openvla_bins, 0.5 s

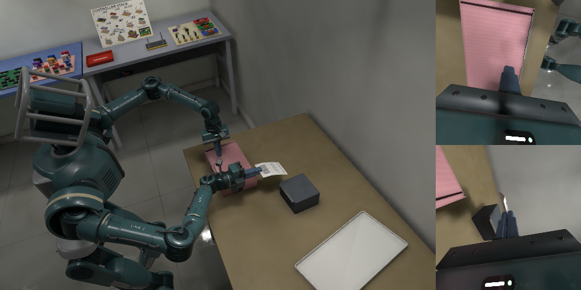R 158 100 1292, 93 -24 29, 0 -77 -63, 0. L 5 35 1419, 17 82 54, -96 25 -9, 0. Base. Camera 1113, -12 -73 -67

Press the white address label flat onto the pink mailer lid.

54 94 175 129 131 132 0 167 86 167 93 121 116 0 128 128 128
